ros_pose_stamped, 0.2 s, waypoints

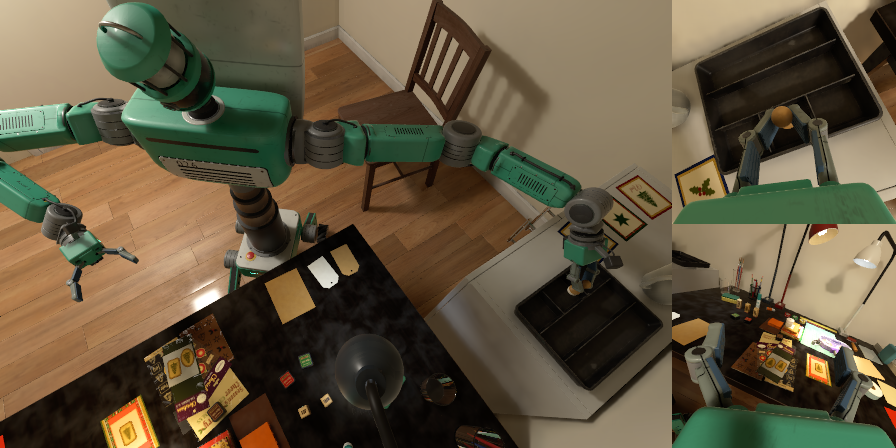R 433 -161 247, 57 82 -7, 82 -56 10, 116. L 258 980 176, 55 31 -78, 49 -87 0, 13. Base. Camera 605 414 988, -47 -8 -88, -15 99 -1
right_pose: {position: {x: 0.4334, y: -0.1613, z: 0.2470}, orientation: {x: -0.631, y: -0.371, z: -0.619, w: 0.284}}
right_gripper: {position: 0.1160}
left_pose: {position: {x: 0.2580, y: 0.9799, z: 0.1759}, orientation: {x: -0.912, y: -0.240, z: -0.322, w: 0.086}}
left_gripper: {position: 0.0126}
base: {forward: 0.0000, left: 0.0000, turn_left: 0.000}

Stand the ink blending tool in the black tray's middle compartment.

right_pose: {position: {x: 0.4334, y: -0.1615, z: 0.2470}, orientation: {x: -0.631, y: -0.371, z: -0.620, w: 0.284}}
left_pose: {position: {x: 0.2576, y: 0.9797, z: 0.1651}, orientation: {x: -0.912, y: -0.239, z: -0.322, w: 0.086}}
left_gripper: {position: 0.0000}
base: {forward: 0.0000, left: 0.0001, turn_left: 0.000}
